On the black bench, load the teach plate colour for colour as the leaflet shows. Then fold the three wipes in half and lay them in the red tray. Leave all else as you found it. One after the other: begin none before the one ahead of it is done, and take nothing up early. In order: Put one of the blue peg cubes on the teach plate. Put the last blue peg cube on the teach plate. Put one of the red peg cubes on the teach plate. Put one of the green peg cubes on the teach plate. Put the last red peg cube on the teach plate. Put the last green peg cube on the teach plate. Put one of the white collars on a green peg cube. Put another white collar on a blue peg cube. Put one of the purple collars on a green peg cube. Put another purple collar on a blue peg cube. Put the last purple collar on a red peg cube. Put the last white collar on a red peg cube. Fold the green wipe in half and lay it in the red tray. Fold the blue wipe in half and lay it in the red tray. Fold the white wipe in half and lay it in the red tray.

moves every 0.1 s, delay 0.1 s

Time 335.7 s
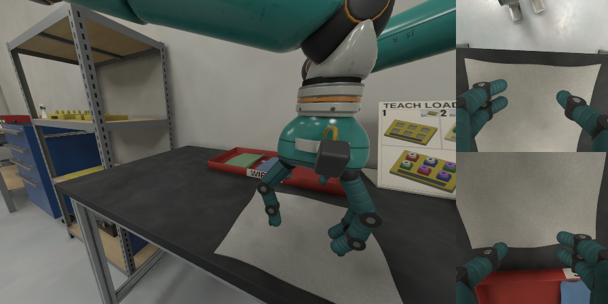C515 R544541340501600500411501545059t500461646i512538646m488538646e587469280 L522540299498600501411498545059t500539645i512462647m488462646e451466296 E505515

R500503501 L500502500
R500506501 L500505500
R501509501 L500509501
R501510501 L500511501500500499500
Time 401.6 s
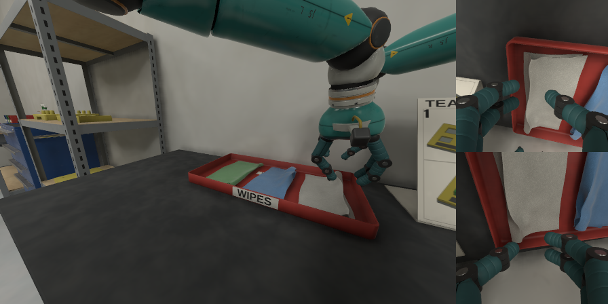C515 R579534366502597525414489550030t500476645i512523646m488523647e592472278 L556534327527595517415515550030t500524645i512477646m488477646e472471289 E505515

R489483497501499503500 L490484498499500505500
R489485497500500503500 L490484499499500505500
R490486498 L490485499499500504500
R490487499500500502500 L491487499499500503500
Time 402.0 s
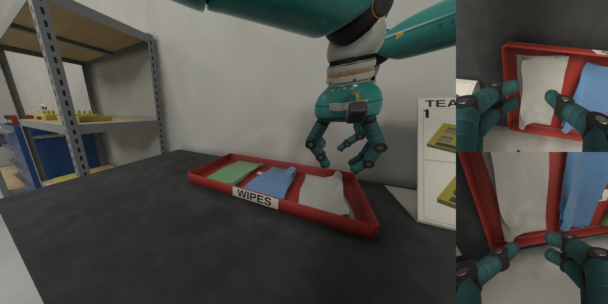C515 R573526365498596526414484549030t500476645i512523646m488523647e593468277 L551526327520597515414510550030t500524645i512477646m488477646e471466289 E505515

R492489498 L493490499500501503500
R495493498500500501500 L495493499
L498496500500500501500
R499499500
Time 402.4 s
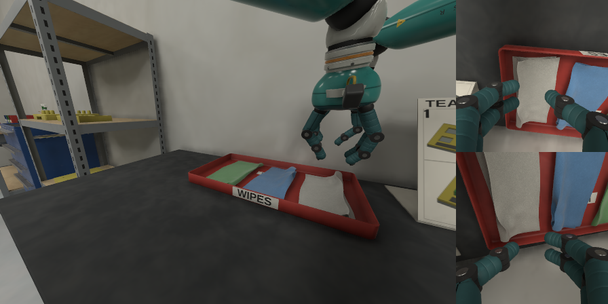C515 R570522364496596527415483549030t500476645i512523646m488523647e593466276 L548522326517597515414507550030t500524645i512477646m488477646e469463290 E505515

hold
hold
R502502501500500499500t500495500i500505500m500505500 L497500499
R504504502499500497500t500494500i500506500m500506500 L494500498499500501500
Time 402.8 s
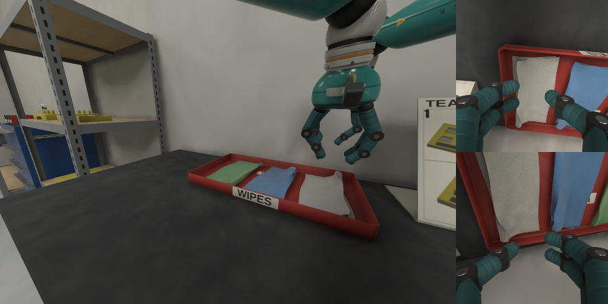C515 R570522364496596527415483549030t500476645i512523646m488523647e593466276 L548521326516598515414507550030t500524645i512477646m488477646e470462289 E505515

R506507503499500495500 L490499498
R508509504498500493500 L488498498499500501500
R509510504498500492500 L487498498
R509509504498500492500 L487499498499500501500
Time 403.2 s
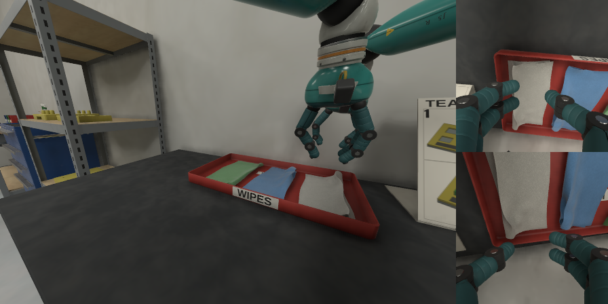C515 R574526366504597524414491549041t500470645i512529646m488529647e590467278 L544521325515598514414506550030t500524645i512477646m488477646e466461291 E505515

R509509503498500493500 L487498498
R509509503498500493500 L487498498499500501500
R509510503498500492500 L487498498
R509510504498500492500 L487498498499500501500
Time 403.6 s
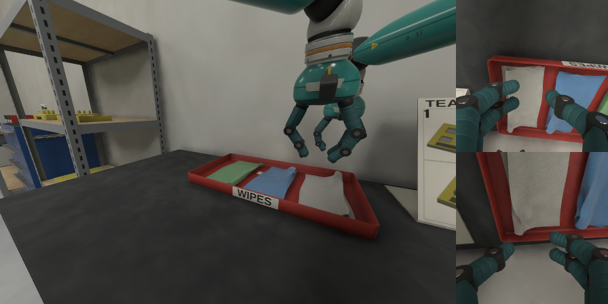C515 R578529367515597521413503550042t500470645i512529646m488529647e585468281 L538520324514598513414506550030t500524645i512477646m488477646e460460293 E505515

R508510503498500492500 L486498498498500501500
R508510502498500493500 L487499497
R510511501498500495500 L487498498499500501500
R512513501499500497500 L487498498
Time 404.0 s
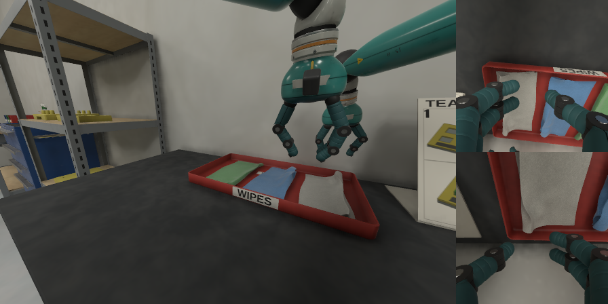C515 R582534368525595518414513549042t500470645i512529646m488529647e579471283 L532519323513598511414506550030t500524645i512477646m488477646e454459294 E505515

R512514500 L487498498499500501500
R512515499 L487499498
R512514499 L488498498499500501500
R510513499 L490498498
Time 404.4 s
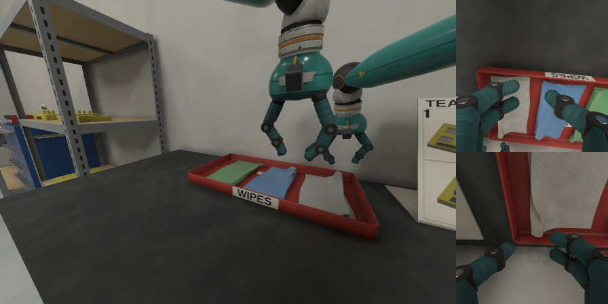C515 R587540368527595518414515549042t500470645i512529646m488529647e579475283 L526518322512599510414505550030t500524645i512477646m488477646e449458295 E505515

R508510499 L492499498
R506507499 L494499499
L497499500499500501500
hold
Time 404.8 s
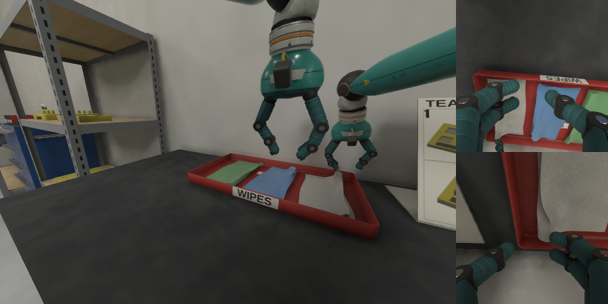C515 R590544368527595518414515549042t500470645i512529646m488529647e580478283 L523518322511599510413505550030t500524645i512477646m488477646e445457295 E505515

L501500500500500500500
hold
R500501500
hold
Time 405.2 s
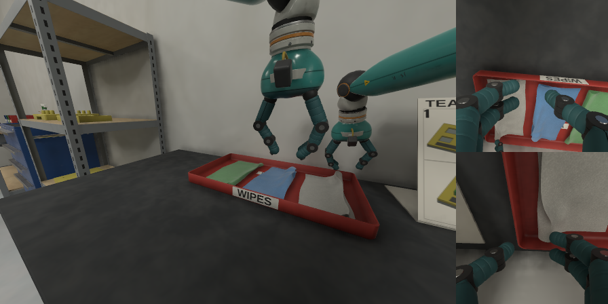C515 R590544368527595518414515549042t500470645i512529646m488529647e580478283 L523518322511599509413505550030t500524645i512477646m488477646e445457295 E505515

R501503499
R502505499
R503506498500501499500
R503506498
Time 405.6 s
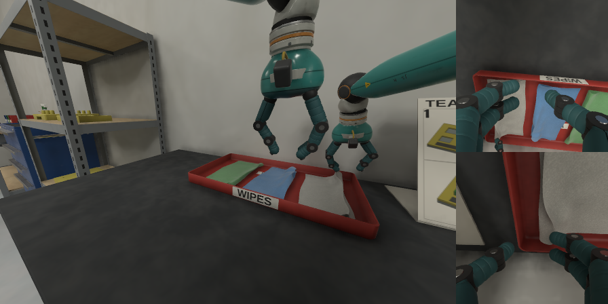C515 R591545367527595518414515549042t500470645i512529646m488529647e580478283 L523518322511599509413505550030t500524645i512477646m488477646e445457295 E505515

R503506499
R503507499
R502507498
R502506498
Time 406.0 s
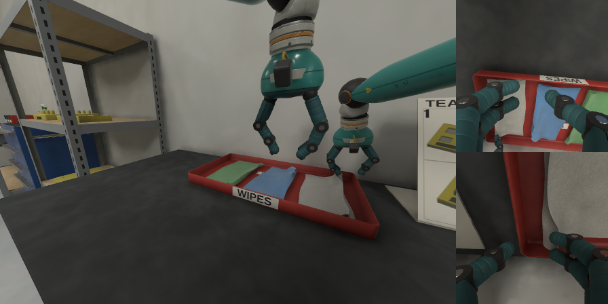C515 R592548367528594518415516550042t500470645i512529646m488529647e581480282 L523518322511599509413505550030t500524645i512477646m488477646e445457295 E505515

R503506499
R503507499
R502507499
R502506499
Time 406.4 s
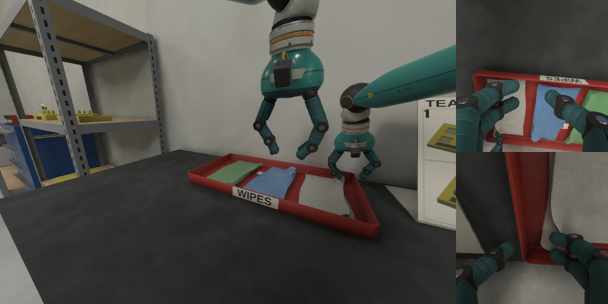C515 R593551366528594518415516550042t500470645i512529646m488529647e582481282 L523518322511599509413505550030t500524645i512477646m488477646e445457295 E505515

R502505499
R501504499
R501503499
R501502500
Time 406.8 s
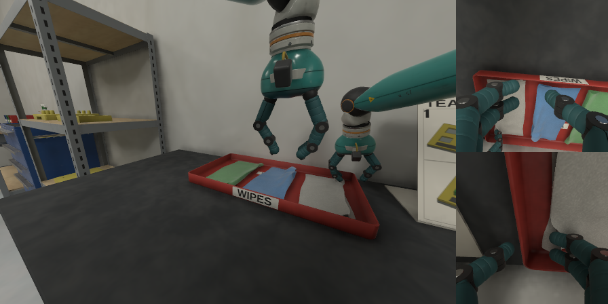C515 R594553365528594518415516549042t500470645i512529646m488529647e582482282 L523518322511599509413505550030t500524645i512477646m488477646e445457295 E505515

Ri500501501
hold
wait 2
R500497500
R499492500
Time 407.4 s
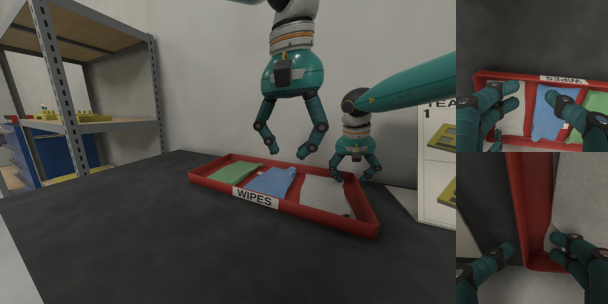C515 R594553365528594518415516549042t500470645i512529647m488529647e582482282 L523518322511599509413505550030t500524645i512477646m488477646e445457295 E505515

R499487500
R499484501
R497483501
R495484501i500499500
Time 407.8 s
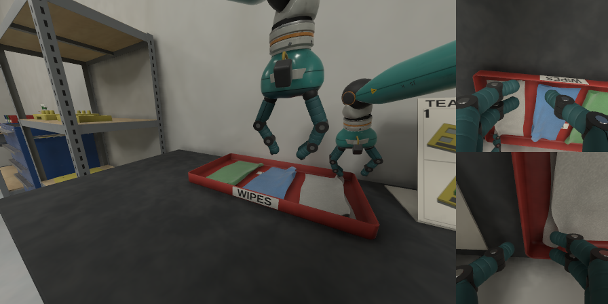C515 R594547366528594518415516550042t500470645i512530647m488529647e583479282 L523518322511599509413505550030t500524645i512477646m488477646e445457295 E505515

R492485502
R489487503
R487489502
R487489501
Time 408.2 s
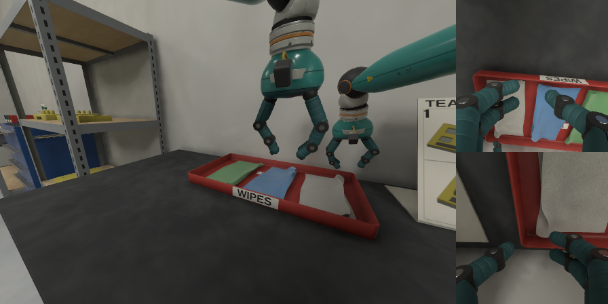C515 R590541367528594518415516550042t500470645i512529647m488529647e582476282 L523518322511599509413505550030t500524645i512477646m488477646e445457295 E505515

R488489499501500501500
R488489497501500503500
R488488495501500504500
R488489493501500504500
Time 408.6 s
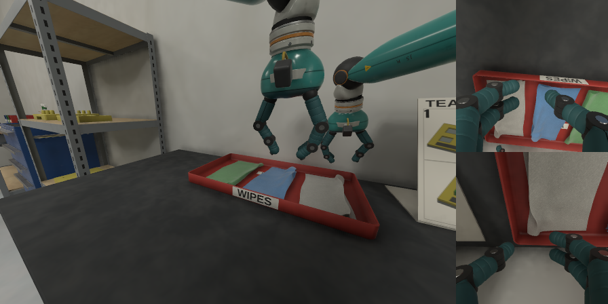C515 R584536366525595519414513550042t500470645i512529647m488529647e583473282 L523518322511599509413505550030t500524645i512477646m488477646e445457295 E505515

R489490492501500505500
R489490493501500505500
R489490493501500504500
R488490493501500504500
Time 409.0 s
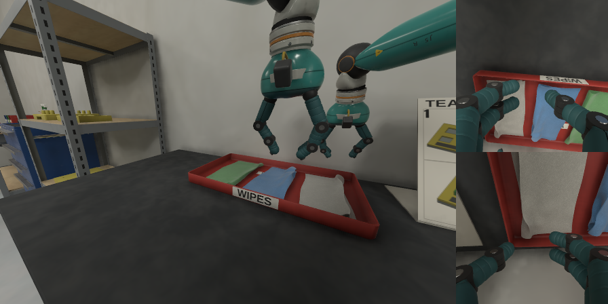C515 R579532363519596521414506550042t500470645i512529647m488529647e589469279 L523518322511599509413505550030t500524645i512477646m488477646e445457295 E505515

R488489492501500505500
R489489492501500505500e510489493
R489490493501500504500
R489491493501500504500
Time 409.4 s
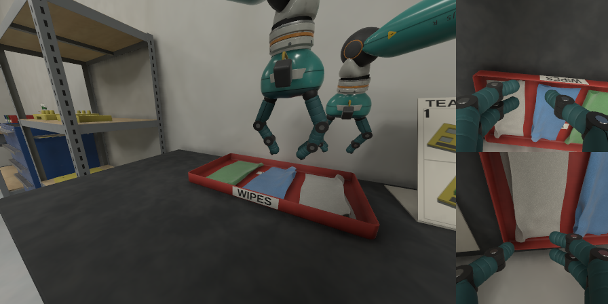C515 R574527359513597523414500550042t500470645i512529647m488529647e593465276 L523518322511599509413505550030t500524645i512477646m488477646e445457295 E505515

R489490493501500504500 L499500500
R491491494501500503500
R493494495501500503500
R495496496
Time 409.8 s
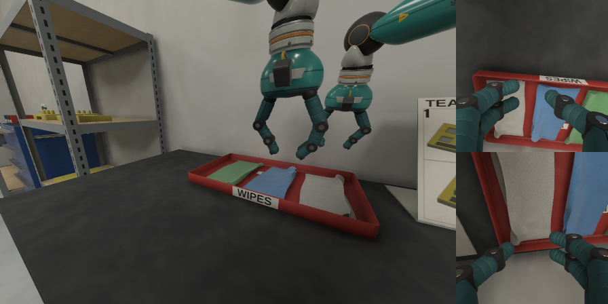C515 R569523357508597524414494550042t500470645i512529647m488529647e596462274 L523518322511599509413505550030t500524645i512477646m488477646e445457295 E505515

hold
hold
hold
R499499497t500492500i500508500m500508500 L499499500t500509500i500491500m500491500
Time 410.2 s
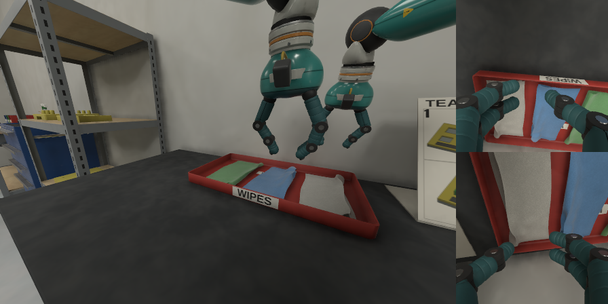C515 R568523356507597525414493550042t500470645i512529647m488529647e597461274 L523518322511599509413505550030t500524645i512477646m488477646e445457295 E505515

R498497493500499501500t500483500i500517500m500517500 L497499500t500517500i500483500m500483500
R498494489499499501500t500477500i500524500m500524500 L495498501t500524500i500476500m500476500
R498493487t500473500i500527499m500526500 L494498501t500526500i500473500m500473500
R497492486t500473500i500523500m500525500 L494497501t500526500i500476500m500472500
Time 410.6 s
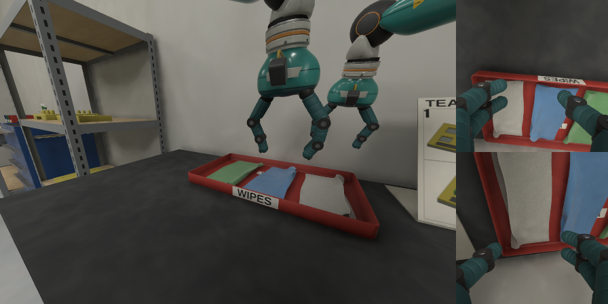C515 R568521352506597524413493550080t500451646i512548648m488548647e599460272 L521517322511599510413505550069t500544646i512458647m488458647e444457295 E505515

R497492485499500501500t500481500i500517500m500517500 L493497501499500501500t500527500i500473500m500474500
R496492485t500491500i500510500m500511500 L493497501t500516500m500485500
R497493485498500501500t500495500i500508499m500507499 L494497501i500489499m500491499
R497493485t500496499 L494497501t500504499
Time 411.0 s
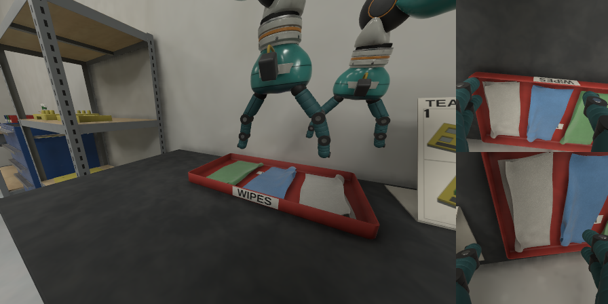C515 R566518346505597523413492550124t500428646i512569647m488569647e603458269 L518516322510599509413505550126t500572646i512429647m488430647e441456295 E505515

R497493485t500498499 L493497501t500503499
R498493485499500501500 L493498501
R499493485498499501500m500501500 L494498501m500499500
R501494485 L494497501
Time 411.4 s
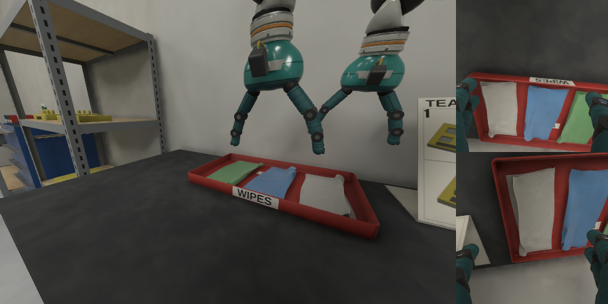C515 R565515339504598521414492550126t500425645i512574647m488573647e606456265 L515515323510599509413505550126t500575645i512426647m488427647e439455295 E505515

R502494485499500501500 L493497501499500501500
R503494485 L493497501
R505495485498500500500 L493497501
R507496485498500500500 L493497501
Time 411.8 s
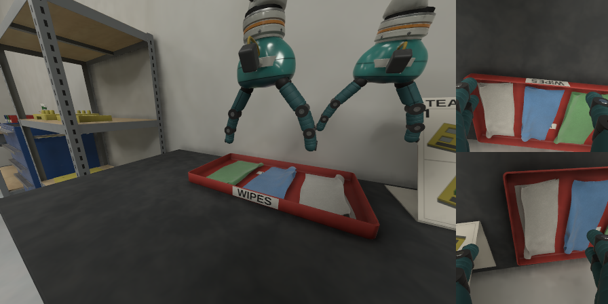C515 R566512332503598520413492550126t500425645i512574647m488574647e610454261 L512513323509599508413504550126t500575645i512426646m488426647e436455295 E505515

R508497485 L494498501
R509497485499500501500 L494498500
R508497486 L493497500
R508496486 L493497501
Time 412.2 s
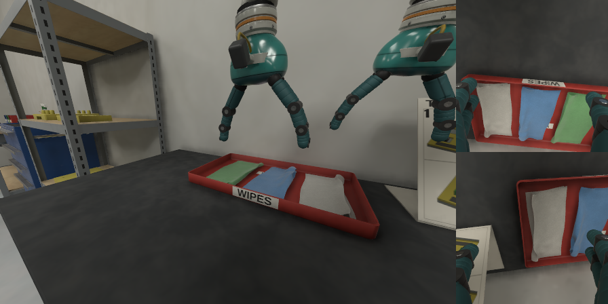C515 R570510326502598518414492550126t500425645i512574647m488574647e614453256 L509512323509599508413504550126t500575645i512426646m488426647e434454295 E505515

R508496486499500500500 L494498502499500501500
R508497486498500501500 L494498501
R508497486 L494497501
R508497486 L493497501
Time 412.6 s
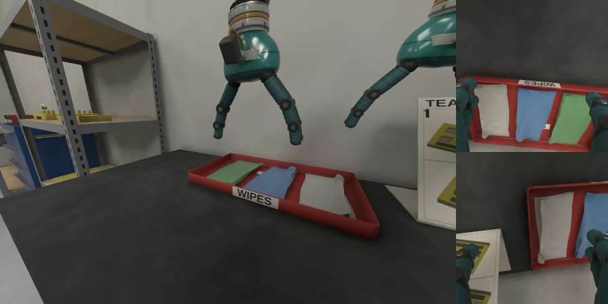C515 R573509320501599517414492550126t500425645i512574647m488574647e618452250 L507511324509599507413504550126t500575645i512426646m488426647e432454295 E505515

R507498488499500500500 L494498501
R505499491 L496499500
R504499494 L497499500
R502499497
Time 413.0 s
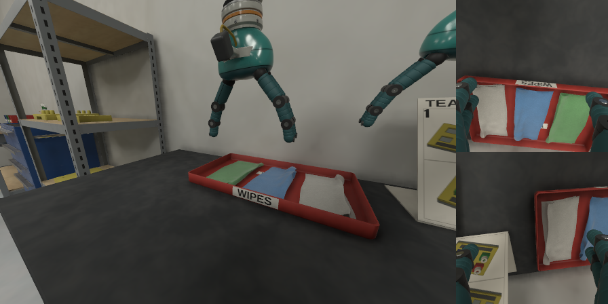C515 R576508315501599516414493550126t500425645i512574647m488574647e621451245 L504510324509599507413504550126t500575645i512426646m488426647e430453294 E505515

hold
hold
E498500
E482500
E454500
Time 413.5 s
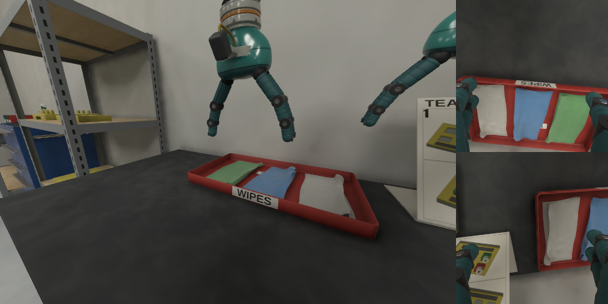C515 R576508315501599516413493549126t500425645i512574647m488574647e621451245 L503510324509599507413504549126t500575645i512426646m488426647e429453294 E505515

E420500
E391500
E373500
E371500
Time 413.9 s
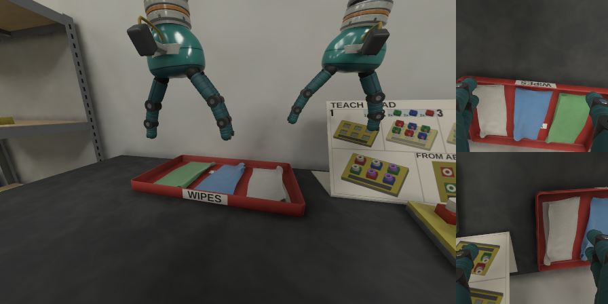C515 R542508337495599515402493516126t500425645i512574647m488574647e608451287 L471510321506599510401504516126t500575645i512426646m488426647e411453267 E485515

E384500
E412500
E448500
hold
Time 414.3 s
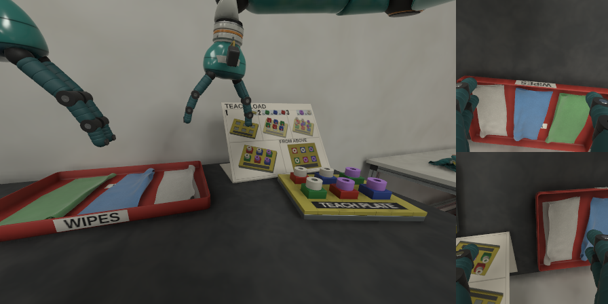C515 R488508346489599511405493469126t500425645i512574647m488574647e570451333 L432510299500599511405504469126t500575645i512426646m488426647e404453223 E457515

hold
hold
hold
hold
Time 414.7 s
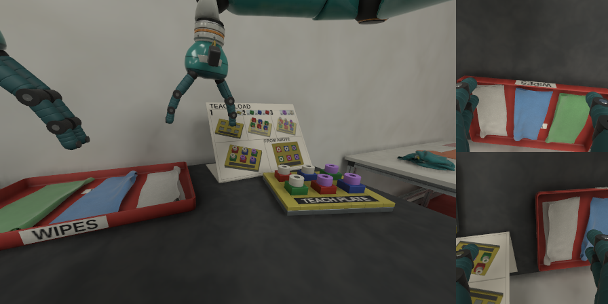C515 R482508345488599510407493464126t500425645i512574647m488574647e564451336 L429510295500599511407504464126t500575645i512426646m488426647e405453219 E454515

hold
hold
hold
hold
